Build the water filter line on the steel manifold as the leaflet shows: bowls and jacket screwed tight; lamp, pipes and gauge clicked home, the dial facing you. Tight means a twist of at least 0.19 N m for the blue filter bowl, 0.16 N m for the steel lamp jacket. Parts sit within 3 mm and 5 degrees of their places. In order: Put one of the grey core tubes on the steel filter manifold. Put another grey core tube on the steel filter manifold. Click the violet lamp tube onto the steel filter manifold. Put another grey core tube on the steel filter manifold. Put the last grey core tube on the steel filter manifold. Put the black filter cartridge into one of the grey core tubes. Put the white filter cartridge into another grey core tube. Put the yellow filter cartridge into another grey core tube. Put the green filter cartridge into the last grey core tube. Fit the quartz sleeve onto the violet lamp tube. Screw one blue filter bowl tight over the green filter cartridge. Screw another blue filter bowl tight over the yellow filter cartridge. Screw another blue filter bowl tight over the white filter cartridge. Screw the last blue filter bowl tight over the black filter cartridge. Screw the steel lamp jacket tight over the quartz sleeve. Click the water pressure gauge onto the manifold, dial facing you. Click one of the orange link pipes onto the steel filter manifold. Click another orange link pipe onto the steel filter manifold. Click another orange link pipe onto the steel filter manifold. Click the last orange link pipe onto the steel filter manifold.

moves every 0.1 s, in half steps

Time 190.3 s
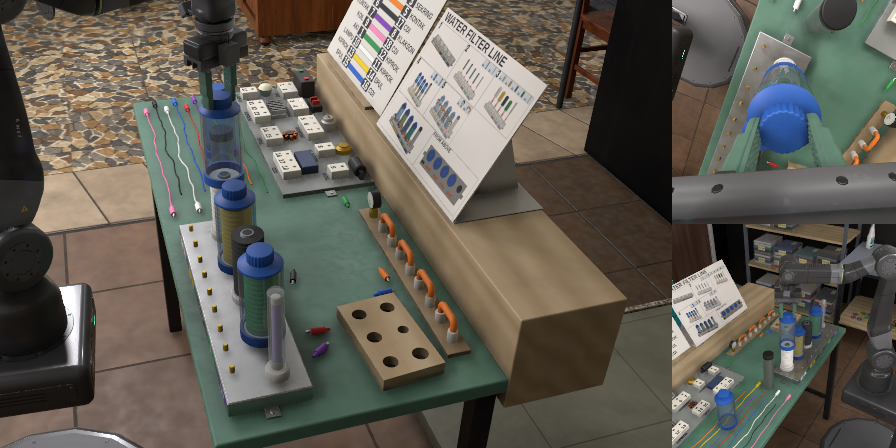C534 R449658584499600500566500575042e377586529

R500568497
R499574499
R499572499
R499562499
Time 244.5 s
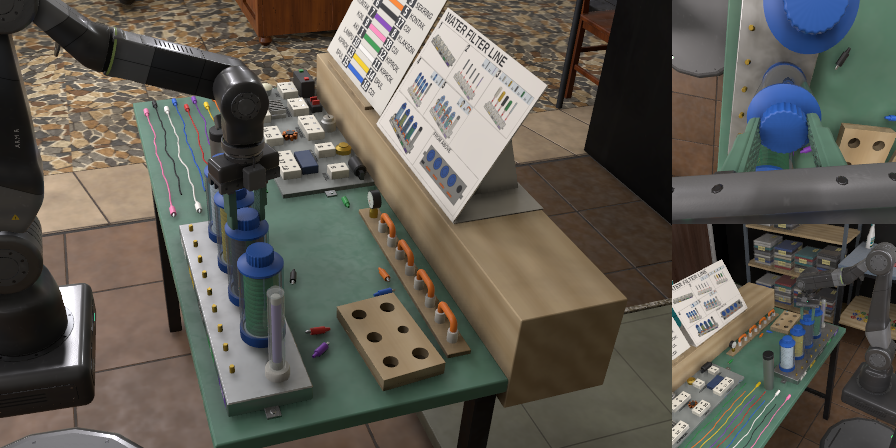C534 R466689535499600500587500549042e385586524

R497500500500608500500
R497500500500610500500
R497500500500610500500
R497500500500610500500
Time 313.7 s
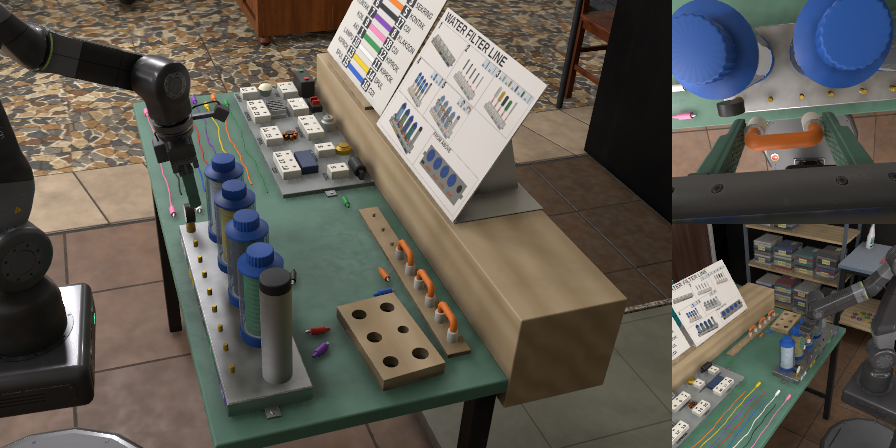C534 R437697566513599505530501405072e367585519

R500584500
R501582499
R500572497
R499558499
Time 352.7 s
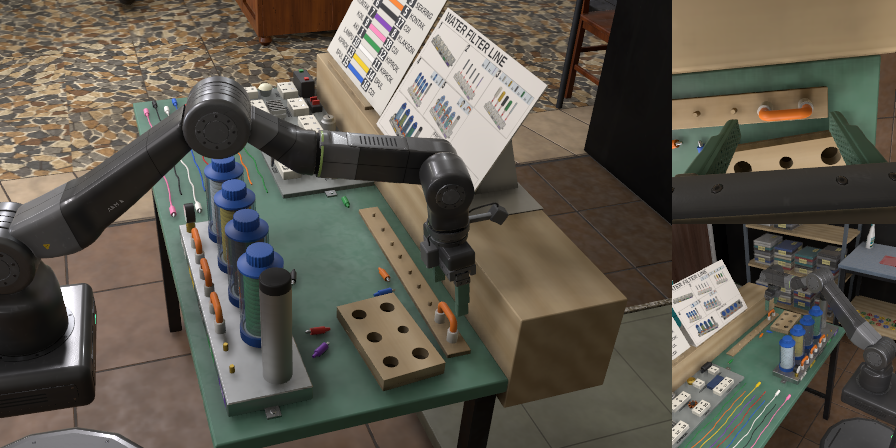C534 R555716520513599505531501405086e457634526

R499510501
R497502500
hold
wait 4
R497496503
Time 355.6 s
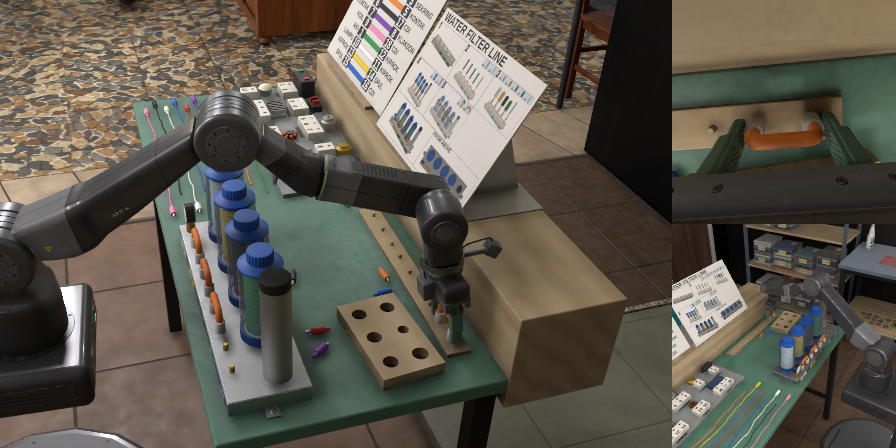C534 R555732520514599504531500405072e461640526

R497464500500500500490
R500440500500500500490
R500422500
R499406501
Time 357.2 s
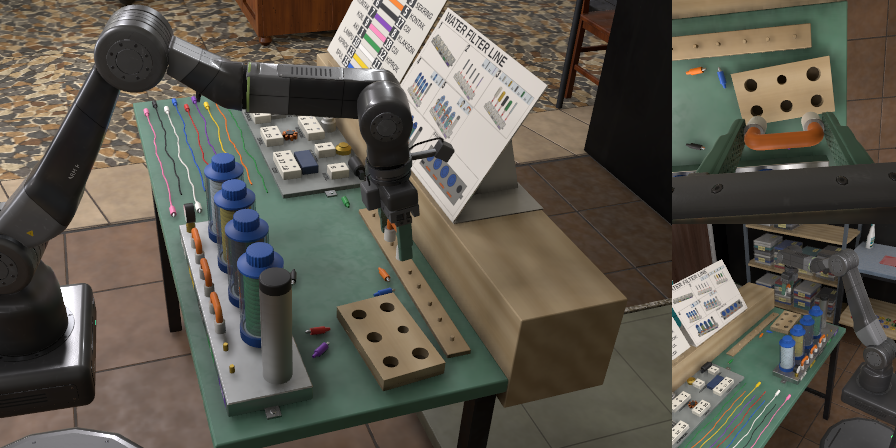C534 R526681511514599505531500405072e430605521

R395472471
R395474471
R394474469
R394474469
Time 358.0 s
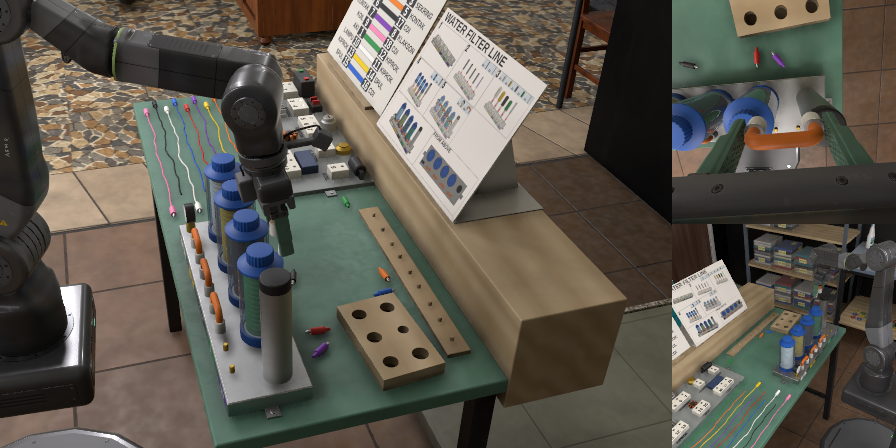C534 R480671498514599505531500405072e388587517

R418480478
R430490480
R441500483
R453518486
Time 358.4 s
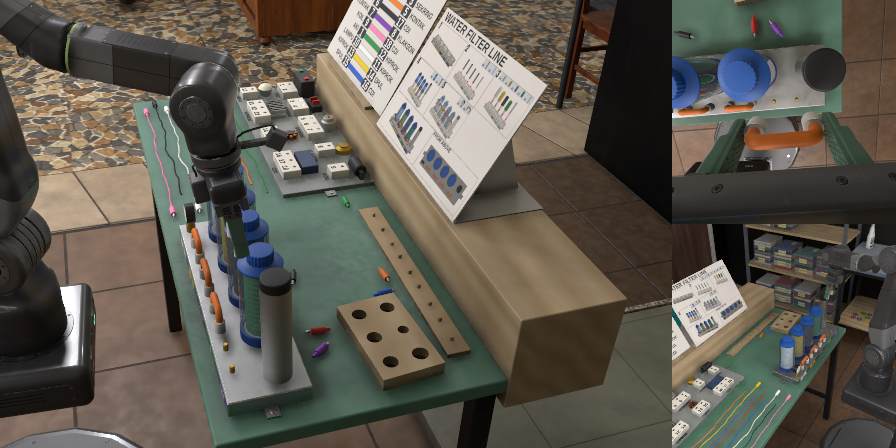C534 R466670493514599504531500405072e374585517

R462534491
R475554493
R486570497
R496588498
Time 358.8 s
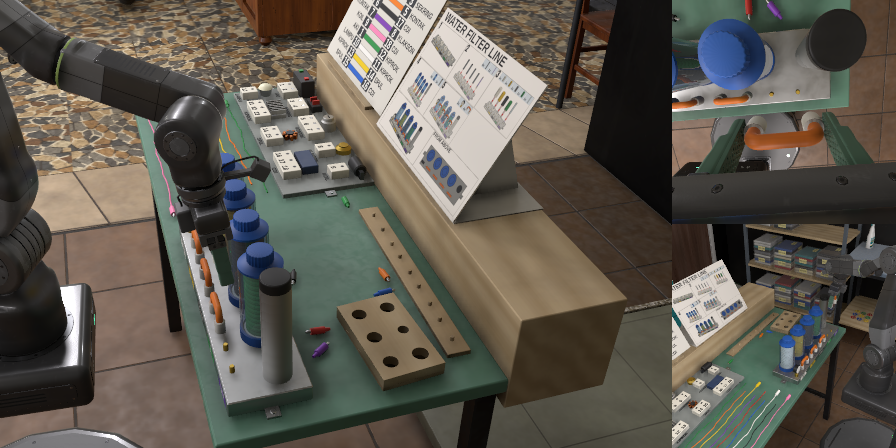C534 R461683492513599504531500405072e373585517

R500600500
R500604500
R499600501
R499590501
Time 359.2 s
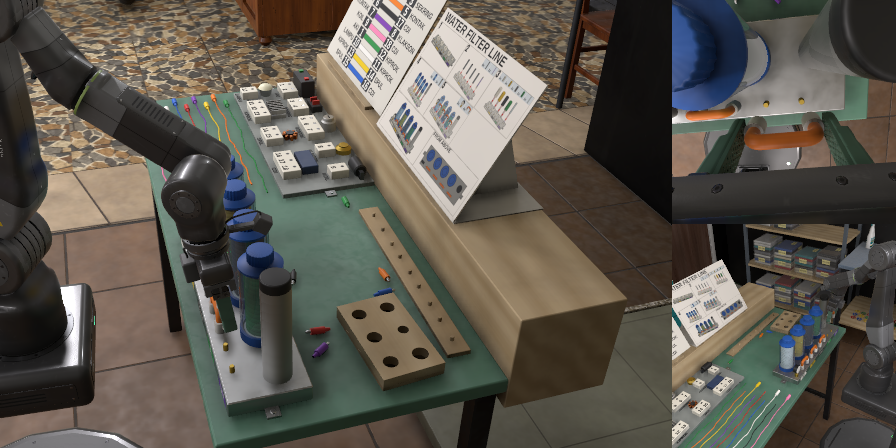C534 R461706492513599504531500405072e386587515

R499578501
R499564501
R499550501
R499536501
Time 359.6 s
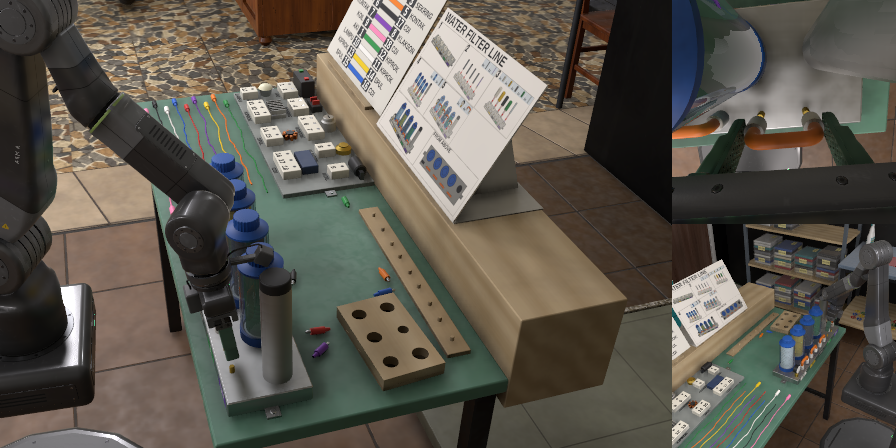C534 R461719492513599504531500405072e398590514

R497524500
R497512500
hold
hold
R501504501499500499500
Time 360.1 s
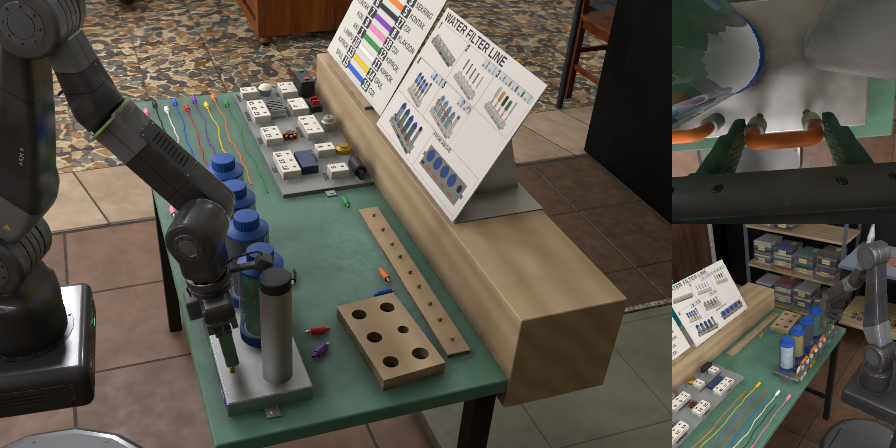C534 R461722492513599504531500405072e401590513

R503510503499498499500
R500514503
R499516501
R499516501
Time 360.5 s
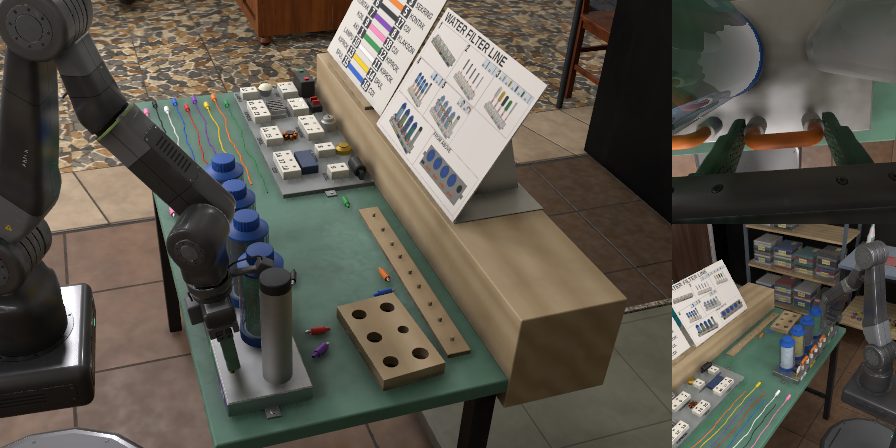C534 R461725492514599504531499405072e404592513

R499514501
R500516500
R500516500
R500518500
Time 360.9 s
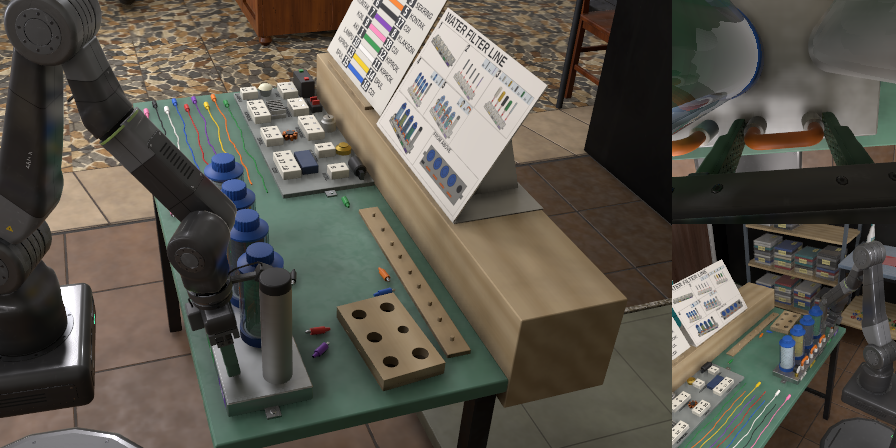C534 R461727492514599504532499405072e407592513

R500522500
R500524500
hold
hold
hold
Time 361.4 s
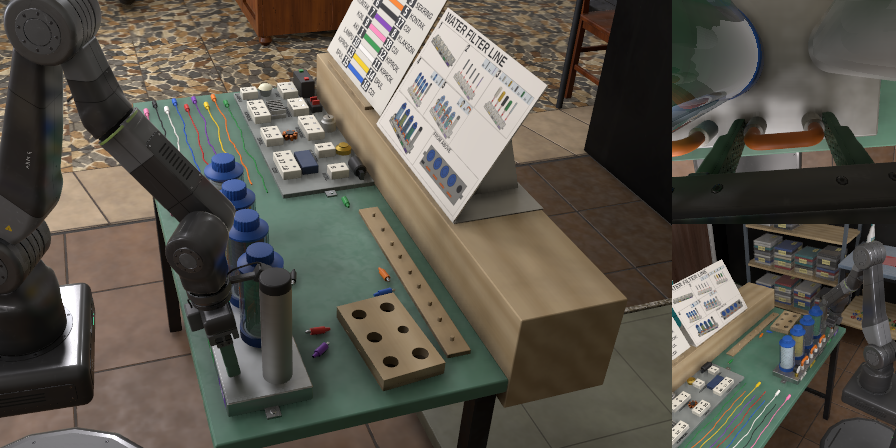C534 R461727492515599504532499405072e407593513

R500512500
R500502500
R500496500
R500492500
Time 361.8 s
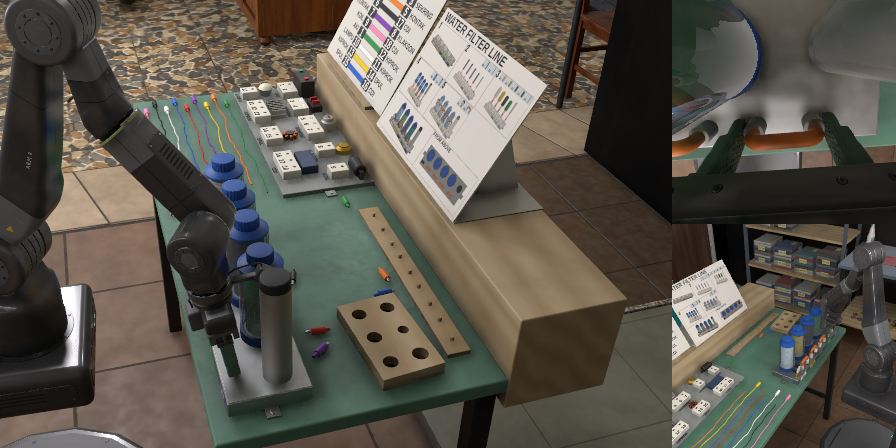C534 R461727492514599504532499405072e406593513

hold
hold
R500492500500500500511
hold
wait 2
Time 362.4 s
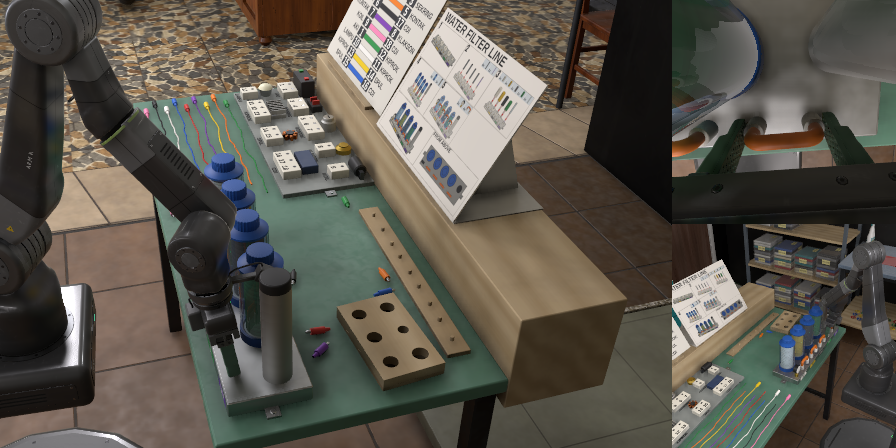C534 R461727492514599504532499405076e406592513

hold
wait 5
R499500501
hold
hold
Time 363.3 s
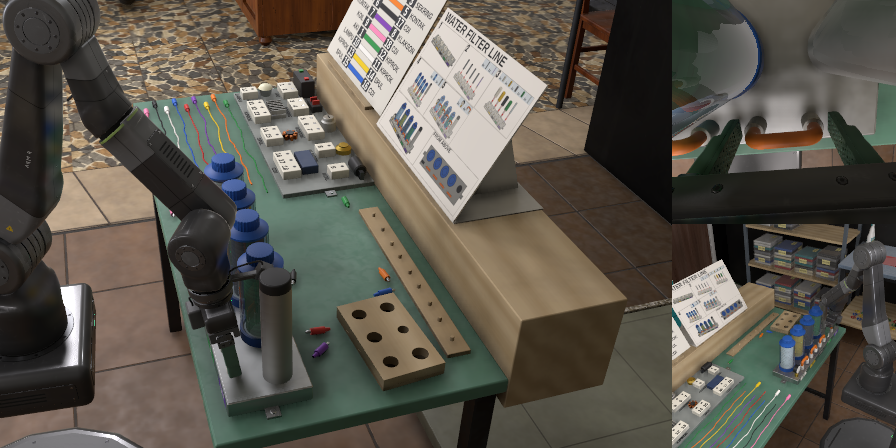C534 R462727492514599504532499405083e406592513

R499486501
R500470500
R499450501
R499432501500500500527
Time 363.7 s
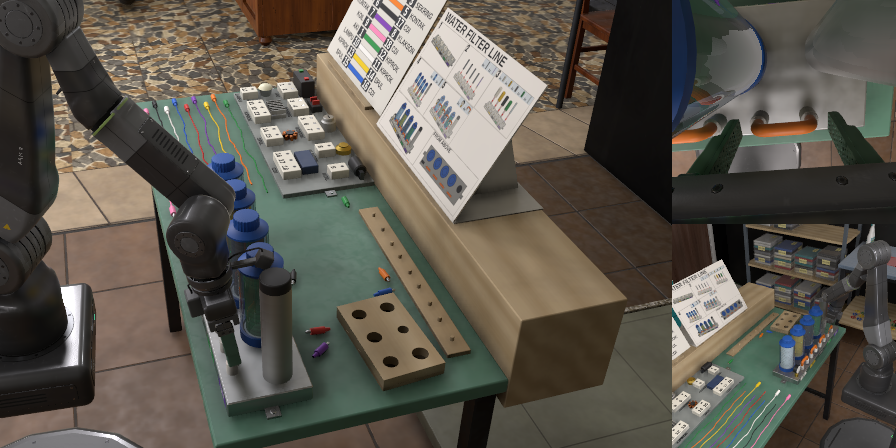C534 R462718492514599504532499405083e400590514

R497414500499500501500
R496402498498500504500
R493398498498500507500
R490398498498500507500
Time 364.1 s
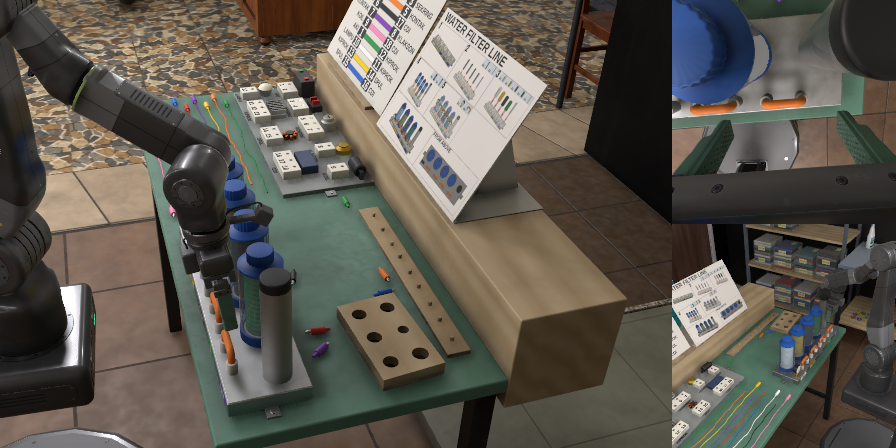C534 R461697492511599503532499405109e384586516

R489398497498500507500
R487400498498500510500
R486404497498500510500
R485410495498500507500
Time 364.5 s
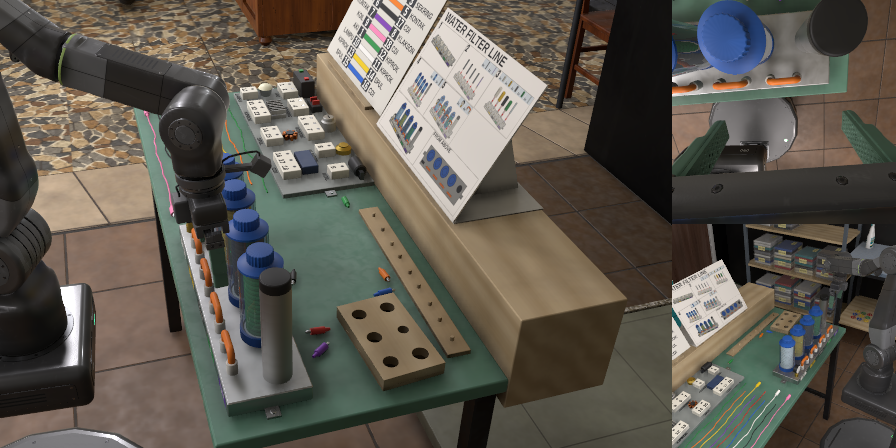C534 R458675491505600501532499405110e373585517

R483418494498500507500
R485428495498500507500
R489442497
R490454498500500503500
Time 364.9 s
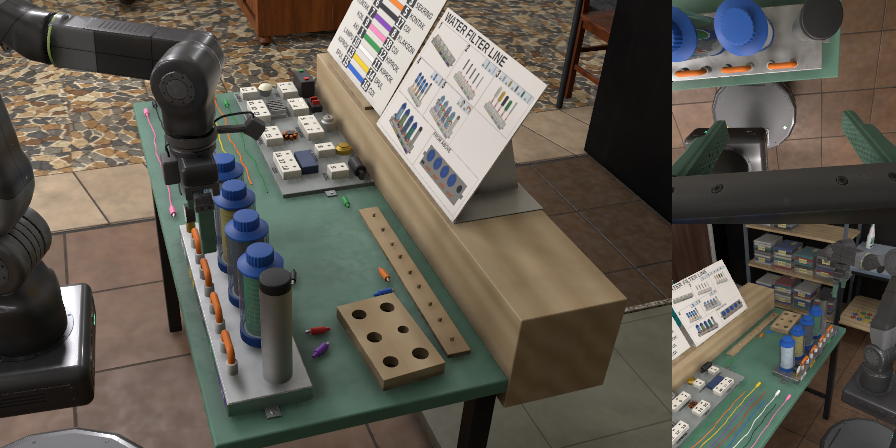C534 R455660490502600500532500405110e368585518

R490464498
R493476498
R494492500
R499504501
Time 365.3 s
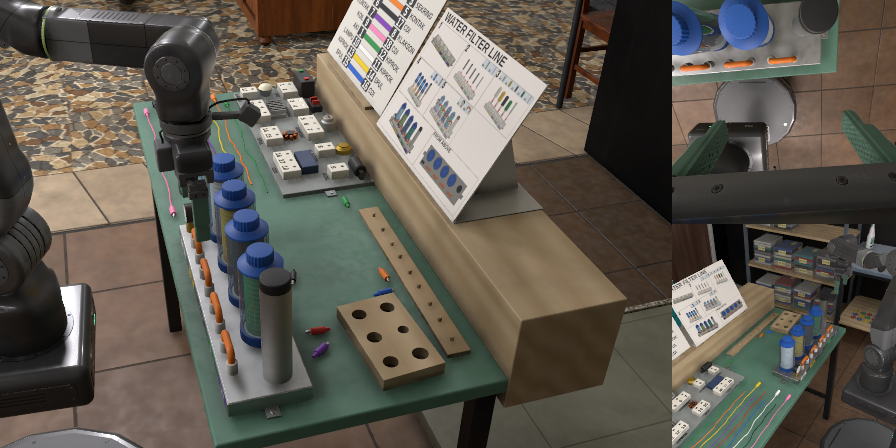C534 R453656490501600500532500405110e366585518

hold
hold
hold
hold
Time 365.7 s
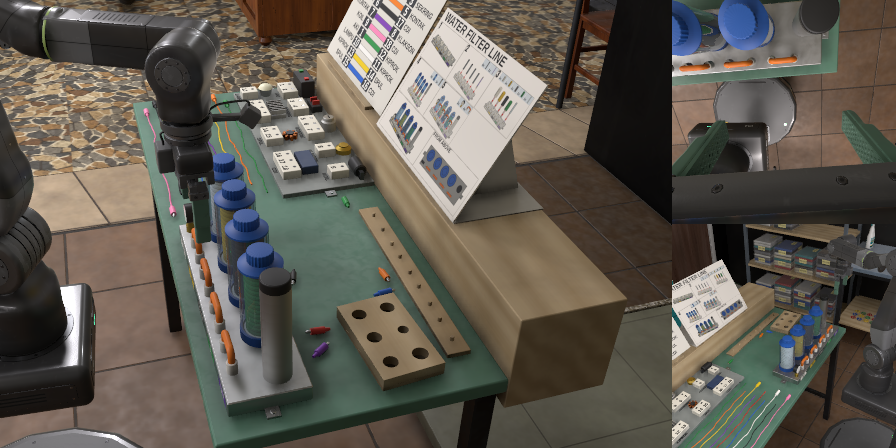C534 R453657490501600500532500405110e366585518

hold
hold
R500500500
hold
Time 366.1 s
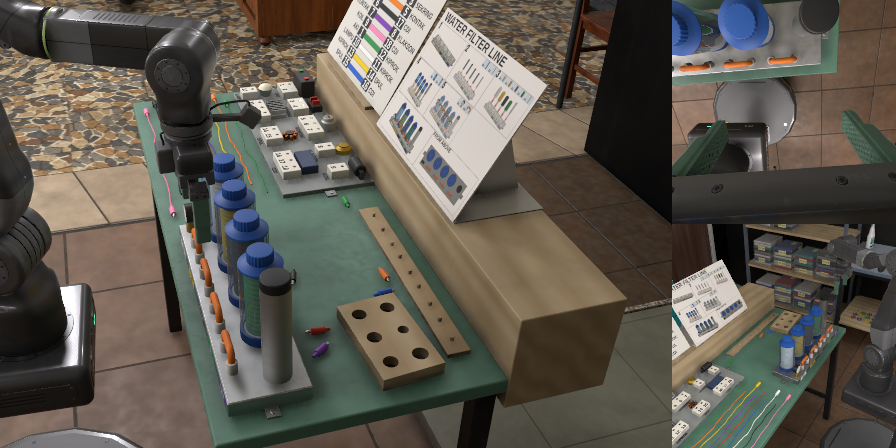C534 R453657490501600500532500405110e366585518

hold
hold
hold
hold
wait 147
done
